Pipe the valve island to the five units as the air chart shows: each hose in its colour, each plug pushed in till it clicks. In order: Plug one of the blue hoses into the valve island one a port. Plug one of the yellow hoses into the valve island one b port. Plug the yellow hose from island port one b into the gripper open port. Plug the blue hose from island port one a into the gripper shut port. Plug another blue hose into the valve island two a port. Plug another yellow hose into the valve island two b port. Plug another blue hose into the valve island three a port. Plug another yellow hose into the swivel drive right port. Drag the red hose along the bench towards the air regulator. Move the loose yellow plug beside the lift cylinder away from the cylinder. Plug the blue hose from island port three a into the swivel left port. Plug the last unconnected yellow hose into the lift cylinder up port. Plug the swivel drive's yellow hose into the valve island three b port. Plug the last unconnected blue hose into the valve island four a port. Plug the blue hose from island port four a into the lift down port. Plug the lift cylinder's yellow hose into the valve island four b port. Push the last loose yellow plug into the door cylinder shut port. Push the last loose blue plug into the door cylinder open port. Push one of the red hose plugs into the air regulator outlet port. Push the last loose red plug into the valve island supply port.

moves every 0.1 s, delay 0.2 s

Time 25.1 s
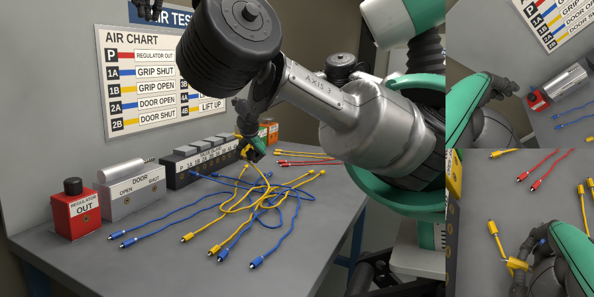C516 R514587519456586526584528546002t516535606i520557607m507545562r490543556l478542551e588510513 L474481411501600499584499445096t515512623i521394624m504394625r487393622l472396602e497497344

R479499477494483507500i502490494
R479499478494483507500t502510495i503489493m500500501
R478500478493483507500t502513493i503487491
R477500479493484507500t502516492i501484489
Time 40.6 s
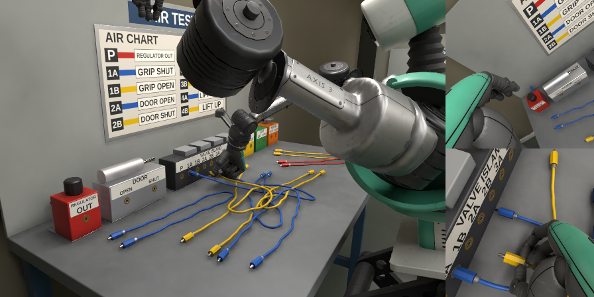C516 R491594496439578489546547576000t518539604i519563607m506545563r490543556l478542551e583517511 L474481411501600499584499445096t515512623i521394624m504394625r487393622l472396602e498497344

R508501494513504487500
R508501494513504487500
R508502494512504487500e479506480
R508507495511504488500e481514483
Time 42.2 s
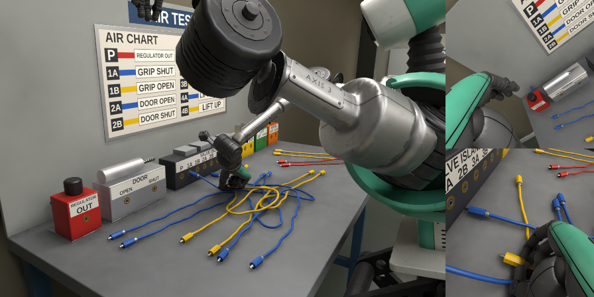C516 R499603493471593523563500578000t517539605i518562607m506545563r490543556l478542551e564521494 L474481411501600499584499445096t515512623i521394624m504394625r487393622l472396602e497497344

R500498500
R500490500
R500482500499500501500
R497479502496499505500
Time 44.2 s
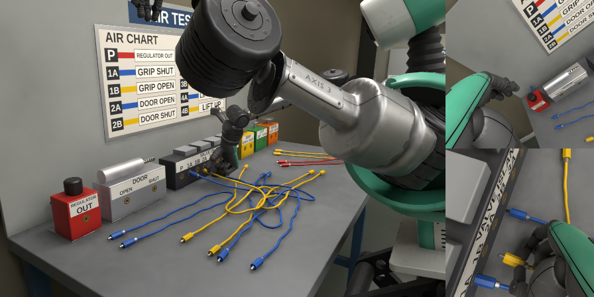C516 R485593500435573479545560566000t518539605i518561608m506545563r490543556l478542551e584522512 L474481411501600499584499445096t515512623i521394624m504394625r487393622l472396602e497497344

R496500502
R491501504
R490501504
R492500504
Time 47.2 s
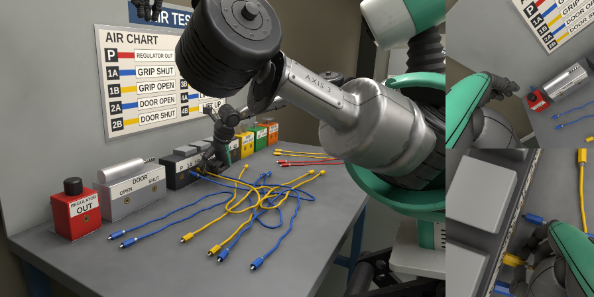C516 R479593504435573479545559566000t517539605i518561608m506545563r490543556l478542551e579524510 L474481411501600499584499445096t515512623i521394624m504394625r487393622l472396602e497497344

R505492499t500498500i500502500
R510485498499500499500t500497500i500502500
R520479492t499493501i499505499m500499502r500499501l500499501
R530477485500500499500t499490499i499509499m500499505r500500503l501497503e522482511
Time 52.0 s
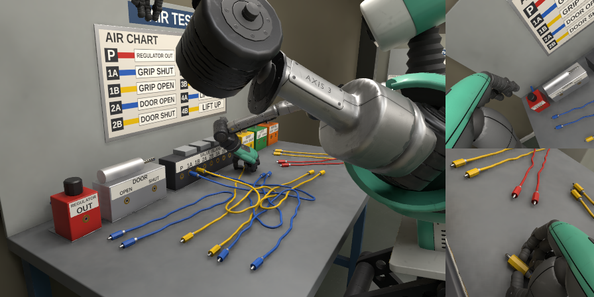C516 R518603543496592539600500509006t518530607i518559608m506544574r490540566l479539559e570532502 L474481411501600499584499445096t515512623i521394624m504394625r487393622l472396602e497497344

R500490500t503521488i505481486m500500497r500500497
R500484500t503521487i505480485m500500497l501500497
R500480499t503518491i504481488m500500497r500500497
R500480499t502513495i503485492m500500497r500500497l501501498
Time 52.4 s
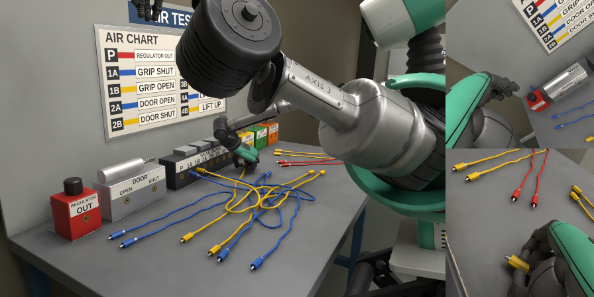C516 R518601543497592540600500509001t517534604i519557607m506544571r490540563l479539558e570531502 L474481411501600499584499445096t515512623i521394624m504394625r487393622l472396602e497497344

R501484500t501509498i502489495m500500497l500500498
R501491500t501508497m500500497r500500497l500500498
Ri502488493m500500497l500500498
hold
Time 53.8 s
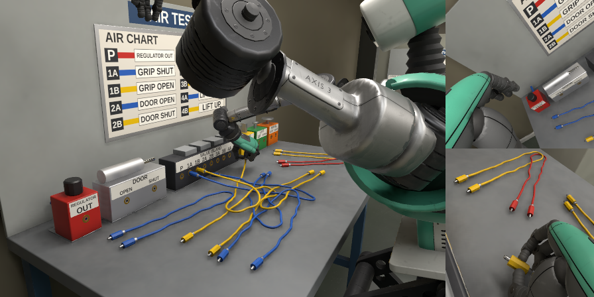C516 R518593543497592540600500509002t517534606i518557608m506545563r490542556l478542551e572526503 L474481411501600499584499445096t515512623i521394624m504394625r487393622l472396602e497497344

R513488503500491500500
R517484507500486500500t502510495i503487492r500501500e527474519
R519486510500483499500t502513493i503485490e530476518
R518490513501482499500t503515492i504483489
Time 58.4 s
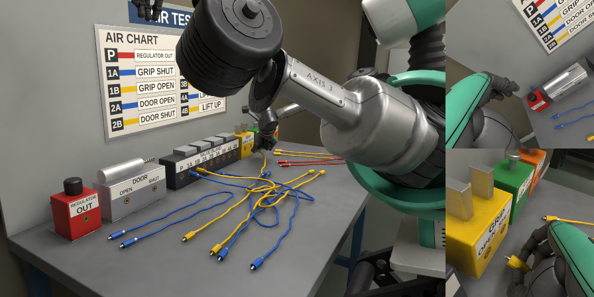C516 R530594569465591524550497587001t519535606i519557607m506545563r490543556l478542551e613522523 L474481411501600499584499445096t515512623i521394624m504394625r487393622l472396602e498496343

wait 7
R495504503
R491507505
R489507506
R490503506
R492501505
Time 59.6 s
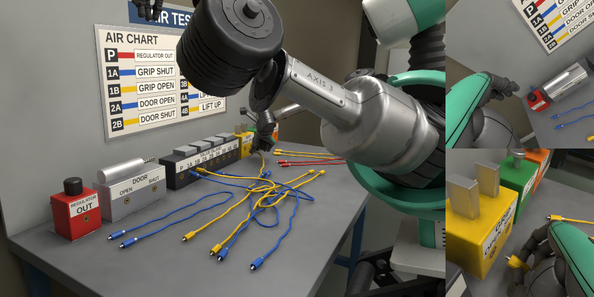C516 R528595570465591524550497587001t519535606i519557607m506545563r490543556l478542551e610522522 L474481411501600499584499445096t515512623i521394624m504394625r487393622l472396602e498496343

R496499503
R497498502
R498496503
hold
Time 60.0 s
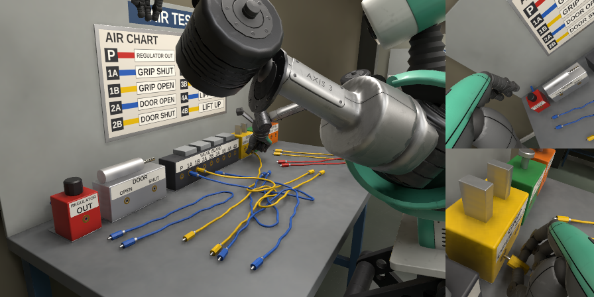C516 R525596572465591524550497587001t519535606i519557607m506545563r490543556l478542551e607523522 L474481411501600499584499445096t515512623i521394624m504394625r487393622l472396602e498496343

R499498502
hold
hold
hold
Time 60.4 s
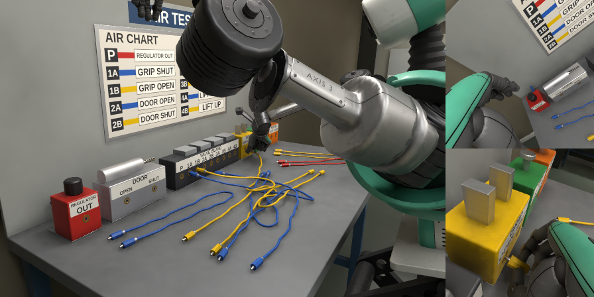C516 R524596573465591524550497587001t518535606i519557607m506545563r490543556l478542551e606523522 L474481411501600499584499445096t515512623i521394624m504394625r487393622l472396602e498496343

R498497502t502521488i505478482
R497496503
R495497504
R493497504
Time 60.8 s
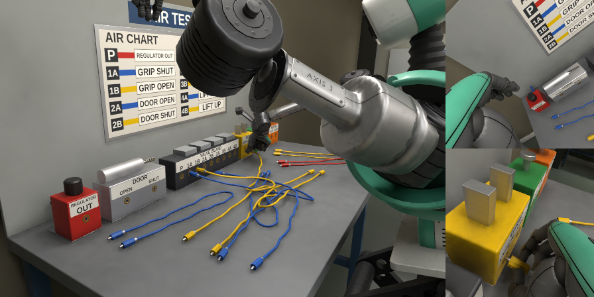C516 R524595573465591524550497587001t518535606i519557607m506545563r490543556l478542551e606523522 L474481411501600499584499445096t515512623i521394624m504394625r487393622l472396602e498496343

R491497505
R490498505
R490498504t506521487i505479485
hold
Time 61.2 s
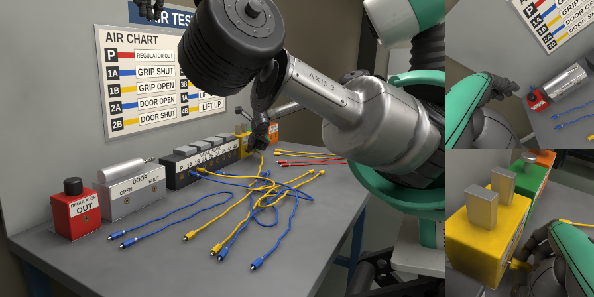C516 R524595574466591524550496586000t514535605i519557607m506545563r490543556l478542551e605523521 L475481410501600499583499445096t515512623i521394624m504394625r487393622l472396602e498496344

hold
hold
R496499501t504511495i502488494
R500500500t501500500i500499500
R500500500t500499500i499500500
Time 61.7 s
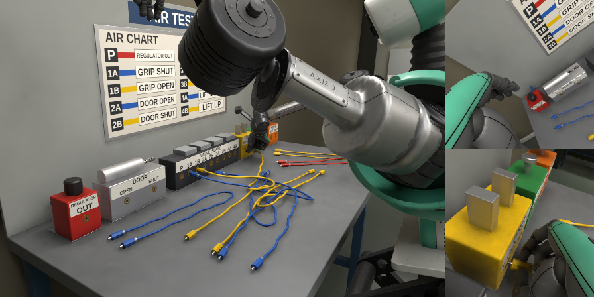C516 R524595574465591524550496586000t513536605i519557607m506545563r490543556l478542551e604524521 L475481410501600500583499445096t515512623i521394624m504394625r487393622l472396602e498496344

R500500500t499498500i497500499
R502500499t500498499i500501499
R505499496t500497499i499502499
R507499493t501493501i498508499m500499504r500499502l500499501
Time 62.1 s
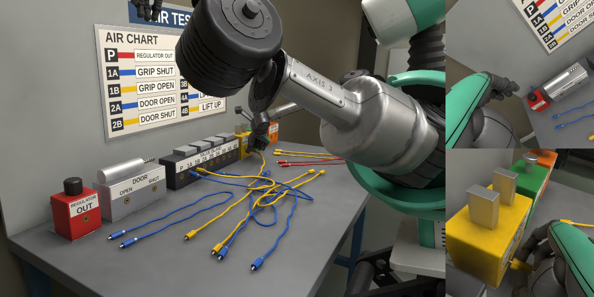C516 R524595574465590524549497587004t512533606i519559608m506545563r490543556l478542551e606523522 L474481410501600499584499445096t515512623i521394624m504394625r487393622l472396602e498496343

R508499492t503492502m500498507r500498506l501497503
R508498492t504495501i499505500m500499508r500499505l501498505
R506498493t503500500m500500506r500499503l500499503
R503499495t502502500i500500501m500501504r500500502l500500502
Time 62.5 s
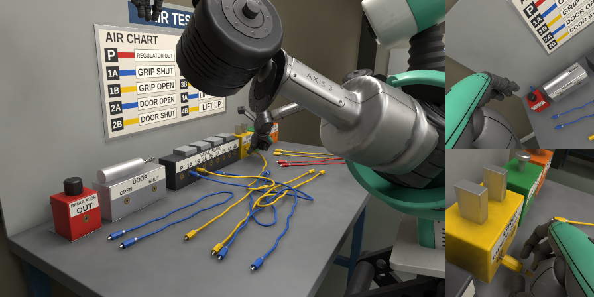C516 R527595571465591524550496587014t515525606i517566607m506543568r490541560l479540553e609523522 L474481411501600499584499445096t515512623i521394624m504394625r487393622l472396602e498496343

Rt501502500m500501503r500500502l500500502
Rm500500502r500500502
Rm500500501r500500502l500500502
Rt500502500i500497500r500499503l500500502
Rt500504500i500495500
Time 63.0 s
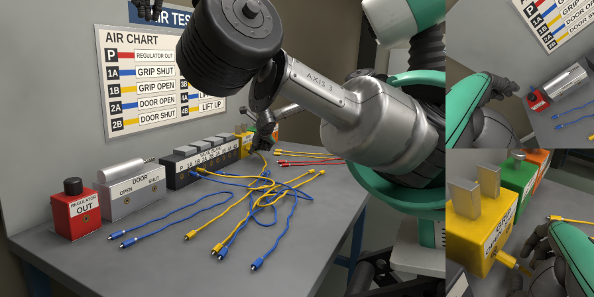C516 R528594570465591524549497587013t517527606i517567608m506543574r490541563l478539557e611522522 L474481411501600499584499445096t515512623i521394624m504394625r487393622l472396602e498496343

R501500500500500501500t500504500i500495500
Rt500503500i501495500
R500500500501500501500t500502500i501495500
Rt500502500i501495500
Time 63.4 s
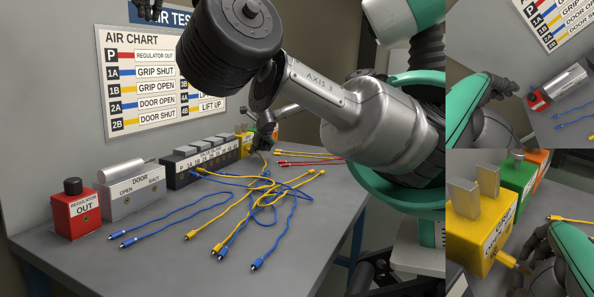C516 R528594570464590524550497587007t517531606i518562608m506543574r490540566l478539559e611522522 L474481411501600499584499445096t515512623i521394624m504394625r487393622l472396602e498496343

Rt500502500i500495500
R500499500500500501500t500503500i500495500
Rt500503500i500495500
Rt501504500i501495499
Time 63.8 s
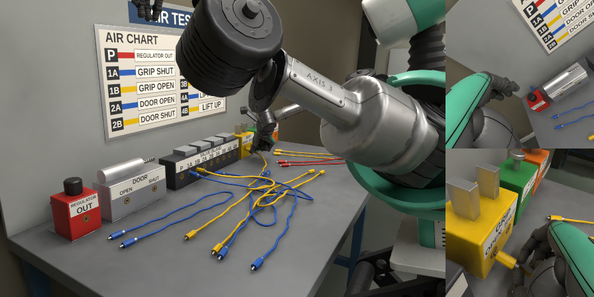C516 R528594570464590524550496587002t517533606i518556608m506543574r490540566l478539559e611523523 L474481411501600499584499445096t515512623i521394624m504394625r487393622l472396602e498496343

Rt500499500i500499499
R499500500t501508494i502490493m500500499r500500498l501500499
R498500501t502517488i504483486m500500497r500500497l501500497
R496500502t503524483i505478481
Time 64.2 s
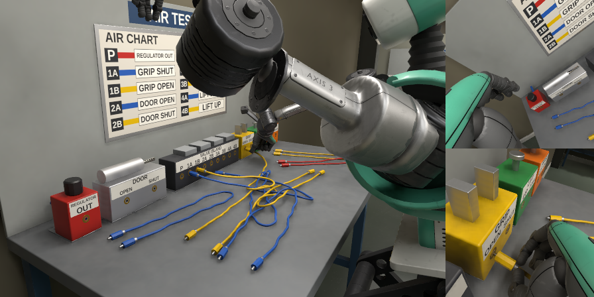C516 R528594570463590524550497587000t517535607i519554609m506543574r490540566l478539559e612523523 L474481411501600499584499445096t515512623i521394624m504394625r487393622l472396602e498496343

R494499503i505478482m500500497r500500497l501500497
R491499504501499501500t504525483i505477482m500500497r500500497
R490499505m500500497l500501498
R490498505m500500497r500500497l500500498
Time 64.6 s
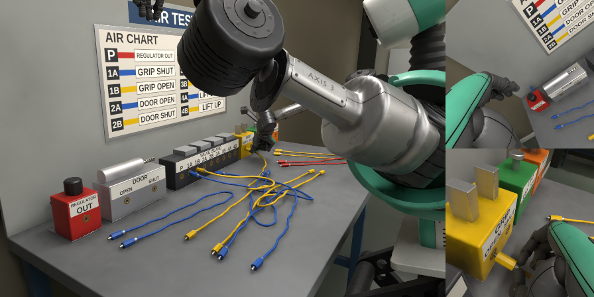C516 R528595570463590524550497587000t516535606i519554608m506544571r490540562l479539556e611523522 L475481411501600499583499445096t515512623i521394624m504394625r487393622l472396602e498496344

hold
Ri506476481m500500497r500500497l500501498
hold
Rt505525483m500500497r499501498
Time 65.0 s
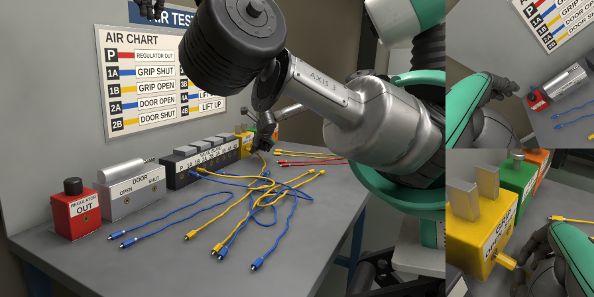C516 R528595571463589525550497587000t516536606i519554608m507544567r491540559l479539553e610523522 L475481410501600500583499445096t515512623i521394624m504394625r487393622l472396602e498496344

hold
Rm500501498l500501499
Rr500501499
hold
hold
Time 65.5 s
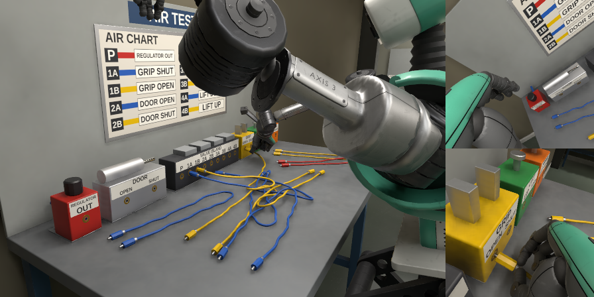C516 R528595571463589525550497587000t515536606i519554609m507544563r490541557l478541551e610523522 L475481410501600500584499445096t515512623i521394624m504394625r487393622l472396602e498496344

R493497501i506476480r500502499
R495496500
R492496503
R488497505
R486496506
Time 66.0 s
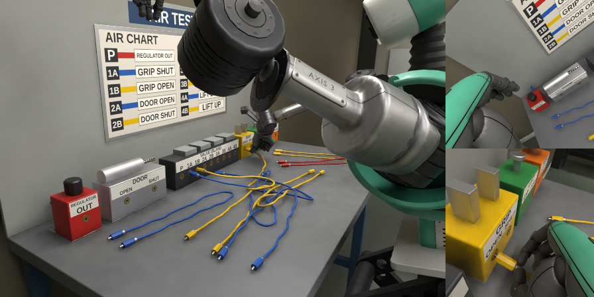C516 R528594571463589525550497587000t516536607i519554609m507545563r490543556l478542551e611523523 L475481411501600499584499445096t515512623i521394624m504394625r487393622l472396602e498496343

R485496507
hold
hold
R488499505
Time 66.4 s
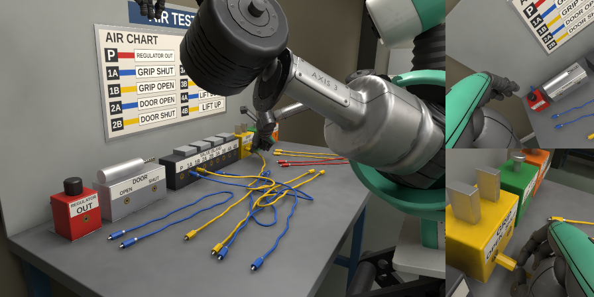C516 R527594571463589525550497587000t516536607i519554609m507545563r490543556l478542551e610523522 L475480410501600500583499445096t515512623i521394624m504394625r487393622l472396602e498496343

hold
hold
R486498506
R485498507
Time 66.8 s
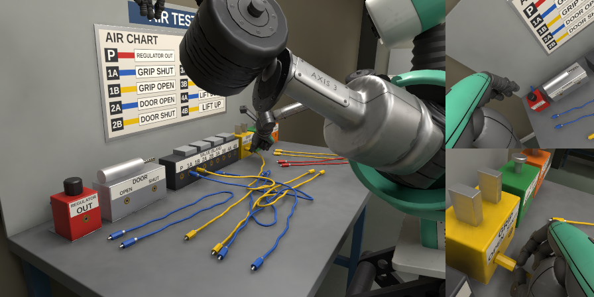C516 R527594571463589525550497587000t515536607i519554609m507545563r490543556l478542551e609523522 L475480410501600500584499445096t515512623i521394624m504394625r487393622l472396602e498496344

R483498508
R481498509
hold
R496504503500500499500
hold
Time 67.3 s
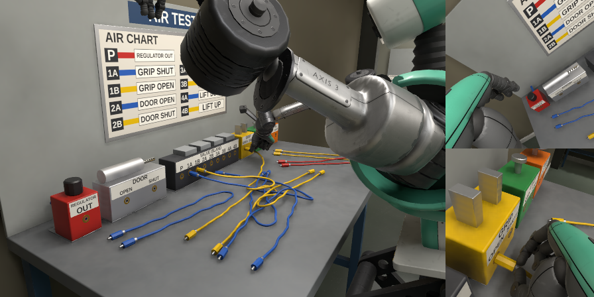C516 R527594571463590525550496587000t515536607i519554609m507545563r490543556l478542551e609523522 L476480410500600500583500445096t515512623i521394624m504394625r487393622l472396602e498496344

hold
hold
hold
R494502503
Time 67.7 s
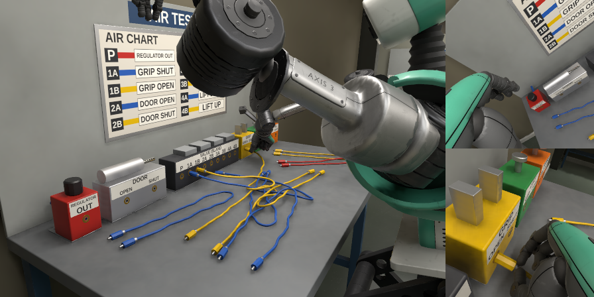C516 R527594571464590525550496587000t516536607i519554609m507545563r490543556l478542551e610523523 L474481410501600499584499445096t515512623i521394624m504394625r487393622l472396602e497496343

R495502502
R496502502
hold
hold
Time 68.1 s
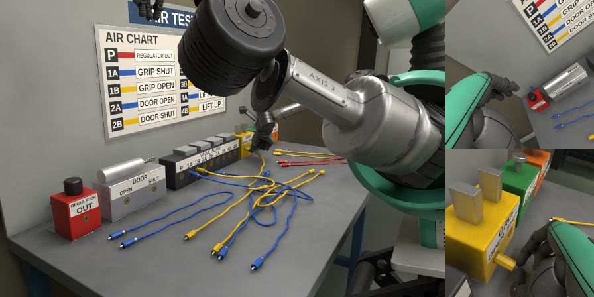C516 R527594571464590525550496587000t516536607i519554609m507545563r490543556l478542551e610523522 L475481410501600500584499445096t515512623i521394624m504394625r487393622l472396602e498496343

R496502503500500501500
Rt504518489i504484487m500500502r500499502l500500501
R497502503500500501500t502502498i500502496m500499507r500499503l501498505
R497501502t501490499i498516498r500498508
R500494501t501487501i498518499r500499505l501498506
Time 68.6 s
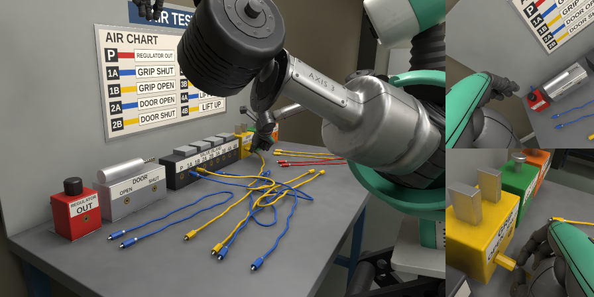C516 R527594571463589525550496587000t516536607i519554609m507544564r490542557l478542552e610523522 L475481410501600500584499445096t515512623i521394624m504394625r487393622l472396602e498496343

R505486498500500499500t501486501i498518501m500500502l500499504
R517479490t500493500i499507500m500500505r500500502
R525476481499500499500t500498500i500500501l500500502
R520477470499502499500i500498501r500500502l500500501
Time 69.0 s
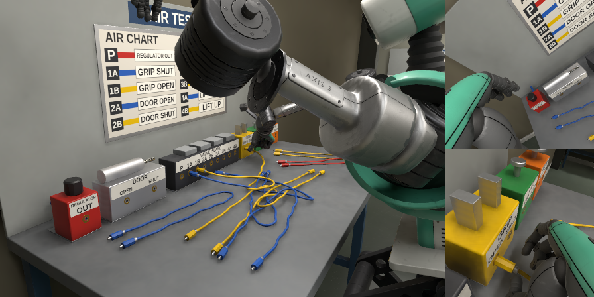C516 R527592571463589525550496587018t517524607i517572607m507544570r490541563l479539558e612522523 L474481411501600499584499445096t515512623i521394624m504394625r487393622l472396602e498496343

R506483461498503499500r500500502
R485493457497505498500
R468502458497506498500r500499501e456494494
R458506459497506498500e444494489
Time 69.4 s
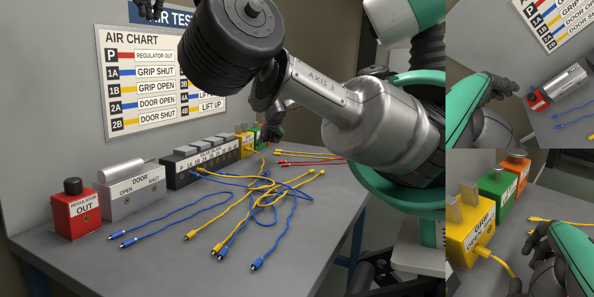C516 R534583560464590525551497586021t517522607i517572608m507544575r490541565l478539560e620519523 L475481411501600499584499445096t515512623i521394624m504394625r487393622l472396602e498496343

R457505460497506498500e444498485
R458505460497505499500
R460508461497505499500
R462512464498504499500
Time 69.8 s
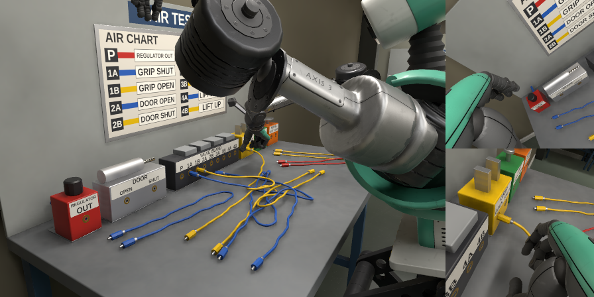C516 R517585541469592524559499580020t517522607i517572608m507544575r490540566l478539560e600517519 L474481411501600499584499445096t515512623i521394624m504394625r487393622l472396602e498496343

R466515468
R475515476499501500500
R484511485
R492506493500500501500
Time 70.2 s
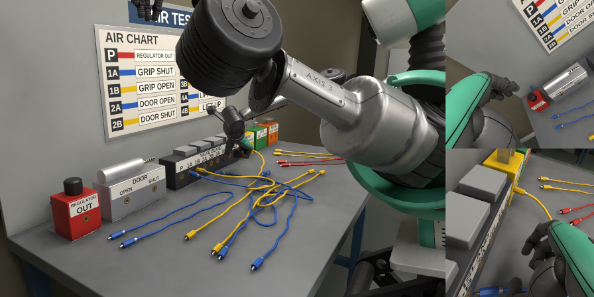C516 R502590527471593523563500578020t517522607i517572608m507544575r490540566l478539560e581522510 L474481411501600499584499445096t515512623i521394624m504394625r487393622l472396602e498496343

hold
hold
hold
hold
hold
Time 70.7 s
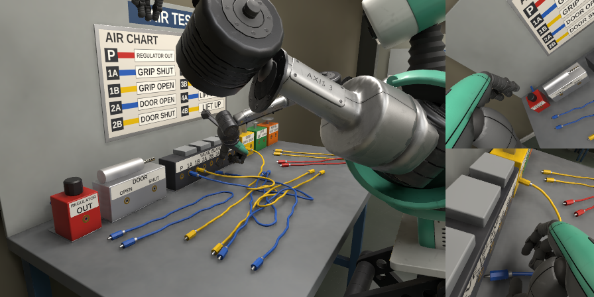C516 R499592524471593523564501577020t517522607i517572608m507544575r490540566l478539560e576524507 L474481411501600499584499445096t515512623i521394624m504394625r487393622l472396602e498496343

R501499500
hold
hold
R501500500
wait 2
R498502501500495500500t501505500i501495500
R496505502500490500500t500506498i501494498m500500499r500500499l500500499
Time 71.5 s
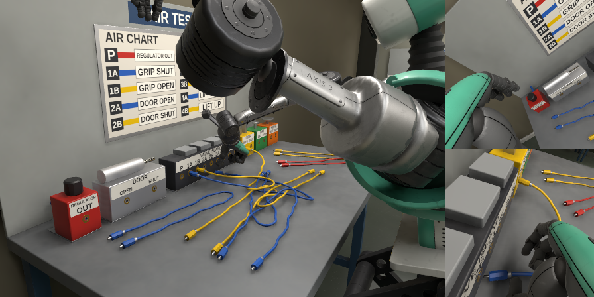C516 R499592524471593523563501577020t517522607i517572608m507544575r490540566l478539560e577524507 L474481411501600499584499445096t515512623i521394624m504394625r487393622l472396602e498496343

R494507503500486500500t500501500i500498500m499500500r499500500l501500500
R493508504500484500500t500501499i500497499
R492508504500483500500t501510497i502489496m500500498r500501498l500501498
R493509503500484500500t500501500i500499500m501500500r501500500l500501500
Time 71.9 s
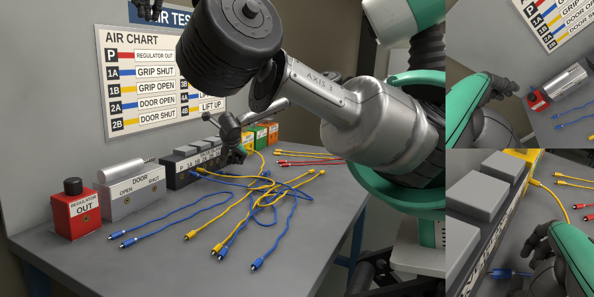C516 R498594525469593520556501583014t517527606i518567607m507544574r490540566l478539559e578524508 L474481411501600499584499445096t515512623i521394624m504394625r487393622l472396602e498496343

R494511502500486500500t501506498i501494498m500500499r500500499l500500499
R495514502500489500500t500495502i499506503m500500501r500500501l500500501
R497514501500494500500r500500501
R499512501i499505502l500500501
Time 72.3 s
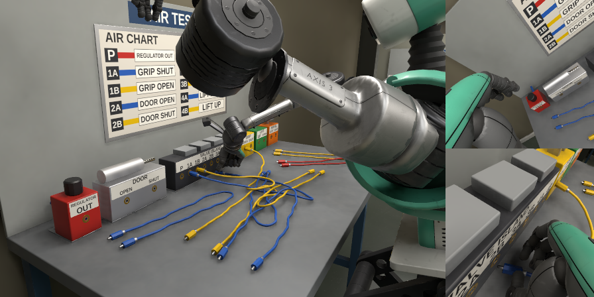C516 R495598526466593512536501593007t517531605i518562606m507543573r490540565l479540559e581525511 L474481411501600499584499445096t515512623i521394624m504394625r487393622l472396602e498496343

R500507500
hold
hold
hold
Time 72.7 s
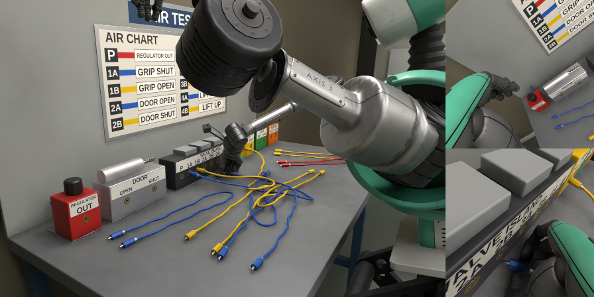C516 R494603526465593510528501596013t518527606i517567608m506543574r490540566l478539559e581527511 L474481411501600499584499445096t515512623i521394624m504394625r487393622l472396602e498496343

Rt500502500i500498500
R500500500501500501500t500505500i501495500
hold
R500500500500499501500i501495500
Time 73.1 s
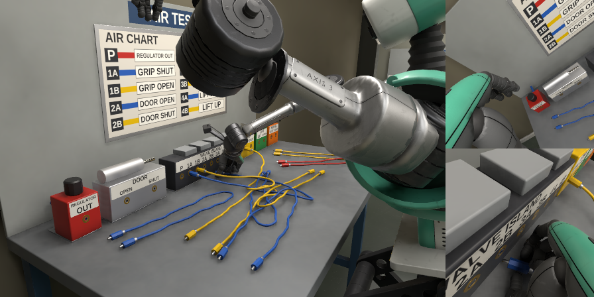C516 R494603526465593510529501596013t518527606i517566608m506543574r490540566l478539559e581527511 L474481411501600499584499445096t515512623i521394624m504394625r487393622l472396602e498496343

Rt500502500i500495500
R500500500500500501500t500499500i500495500
Rt500497500i501495500
R500499500t501507496i502492495m500500499r500500499l501500499
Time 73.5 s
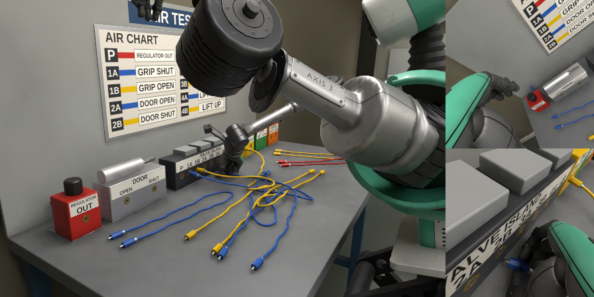C516 R494603526464593510528501596005t518532607i518560608m506543574r490540566l478539559e581527511 L474481411501600499584499445096t515512623i521394624m504394625r487393622l472396602e498496343

R500495500t502518491i503486490m500500497r500500497l501500497
R500490500t503525485i504481485
R501484500t503523486m500500497r500500497
R501480500t503524486i505479486m500500497r500500497l500500498
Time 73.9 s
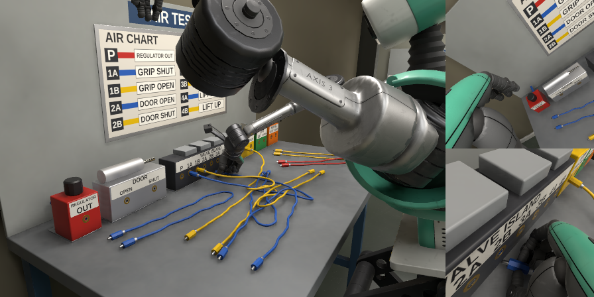C516 R494603526463592510528501596002t518533606i519556607m506544573r490540565l479539558e582527511 L474481411501600499584499445096t515512623i521394624m504394625r487393622l472396602e498496343

R500480500m500500497l501500498
R500484500i505478485m500500497r500500497l501501498
R500490500i505478484m500500497r500500497l500501498
hold
